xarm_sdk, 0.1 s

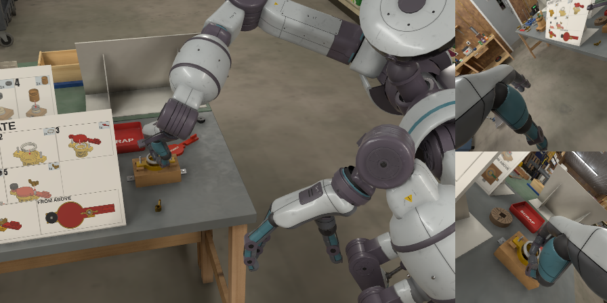R 783 -89 63, -2 -15 -99, 47 -87 12, 0, tips 24 47 133, 28 67 136, 9 56 79. L 480 496 265, 0 0 -100, -100 0 0, 119, tips 21 14 152, 30 -130 154, 6 -130 154. Base. Camera 606 1170 925, -1 -83 -55, -100 1 0
right.set_servo_cartesian([782.9, -89.0, 63.5, 173.1, 4.9, 27.7])
right.set_gripper_position(0)
right.move_thumb(24.0, 47.4, 133.4)
right.move_index(28.0, 67.1, 135.8)
right.move_middle(8.5, 55.8, 79.0)
left.set_servo_cartesian([480.0, 496.0, 264.9, 180.0, 0.0, -90.0])
left.set_gripper_position(850)
left.move_thumb(21.4, 13.5, 151.9)
left.move_index(29.9, -129.6, 153.6)
left.move_middle(5.7, -130.1, 154.5)
base.move(0.0, 0.0, 0.0)

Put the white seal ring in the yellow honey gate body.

right.set_servo_cartesian([783.0, -88.7, 52.9, 173.0, 4.6, 27.8])
right.move_thumb(25.6, 54.9, 129.4)
right.move_index(29.2, 59.1, 131.3)
right.move_middle(8.5, 55.1, 79.5)
left.set_servo_cartesian([479.6, 495.8, 265.1, 180.0, 0.0, -90.0])
base.move(-0.1, -0.2, 0.0)
